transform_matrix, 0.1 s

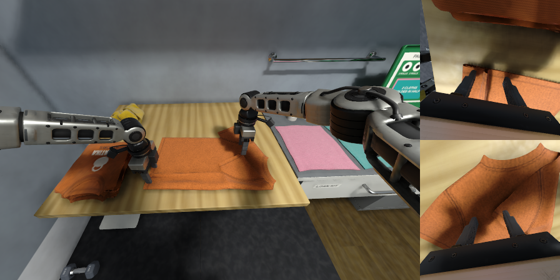R 558 -157 897, -10 1 -99, -99 5 10, 55. L 456 211 874, 0 0 -100, 100 -5 0, 60. Base. Head -2 43. Camera 122 -3 1356, 73 -3 -69, -4 -100 0
right matrix: -0.047 -0.993 -0.104 0.558 -0.999 0.046 0.007 -0.157 -0.002 0.105 -0.995 0.897; gripper: 0.055
left matrix: 0.051 0.999 -0.004 0.456 0.999 -0.051 0.002 0.211 0.001 -0.005 -1.000 0.874; gripper: 0.060
base: 0.000 0.000 0.000
head: -0.036 0.758

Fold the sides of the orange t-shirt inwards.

right matrix: -0.047 -0.995 -0.093 0.559 -0.999 0.046 0.006 -0.157 -0.002 0.093 -0.996 0.901; gripper: 0.052
left matrix: 0.050 0.999 0.003 0.468 0.999 -0.050 0.001 0.210 0.001 0.003 -1.000 0.873
